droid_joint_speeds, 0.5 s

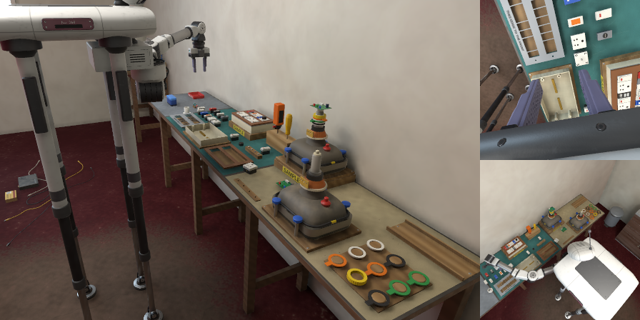R joints -80 104 83 56 82 104 113, 642 500 1101, 0 -1 -100, 100 0 0, 49. Torso joints 662. Base. Camera -63 -1357 1470, 42 80 -43, 89 -46 2

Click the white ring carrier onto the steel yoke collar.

[0.00, 0.00, 0.00, 0.01, 0.00, 0.00, 0.00, 0.56, 0.000, -0.009, 0.183, 0.000]
